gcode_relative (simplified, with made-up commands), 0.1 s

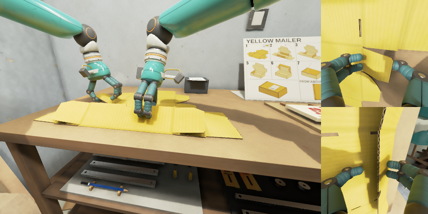R 486 106 16, -33 10 -94, -94 -3 33, 48, tips 0 -33 131, 12 32 130, -12 31 130. L 618 306 13, 0 -20 -98, -1 98 -20, 47, tips 0 33 129, 12 -32 131, -12 -31 130. Base. Head 10 20. Camera 186 16 158, 93 16 -34, 17 -99 0

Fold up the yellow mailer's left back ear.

T1 G91 G1 X0.0 Y0.0 Z0.0 A0.0 B0.0 C0.0 S32.7
T2 G91 G1 X1.6 Y-12.4 Z10.2 A-0.5 B-0.1 C0.0 S47.1
